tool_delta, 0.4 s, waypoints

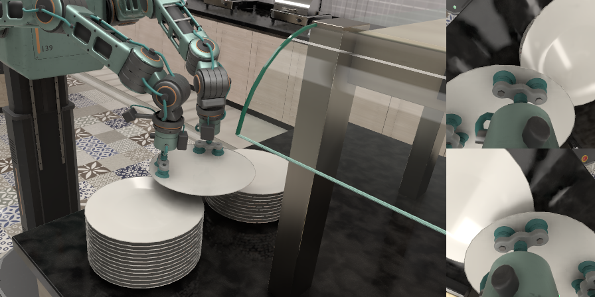R -101 489 870, -8 100 -2, -18 0 98, 0. L 2 490 982, 3 100 9, 99 -2 -10, 0. Camera 657, 4 44 90, 100 -8 0

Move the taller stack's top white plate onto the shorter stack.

R500499500499498501500 L500499496500497501500
